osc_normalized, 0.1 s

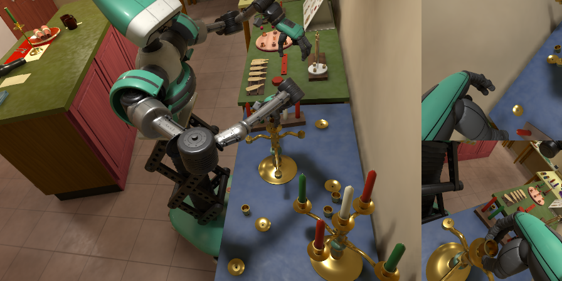R 412 -75 283, -2 -1 -100, -49 87 0, 23, tips 14 28 124, 23 67 125, 6 67 124, -10 40 62, -21 40 56. L 480 166 399, 0 1 -100, -94 35 0, 73, tips 14 -3 124, 24 -91 126, 6 -91 125, -10 -40 66, -22 -39 59. Base. Camera 503 -861 1022, -29 65 -70, 96 20 -22

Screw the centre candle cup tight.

[-0.001, 0.006, -0.001, -0.003, -0.010, -0.279, 0.83, 0.000, 0.000, 0.000, 0.000, 0.000, 0.000, 0.000, 0.000, 0.000, 0.000, 0.000, -0.009, -0.006, -0.006, -0.003, 0.000, 0.000, 0.000, 0.000, 0.000, 0.000, -0.53, 0.000, 0.000, 0.000, 0.000, 0.000, 0.000, 0.000, 0.000, 0.000, 0.000, 0.000, 0.000, 0.000, 0.000, 0.000, 0.000, 0.000, 0.000]
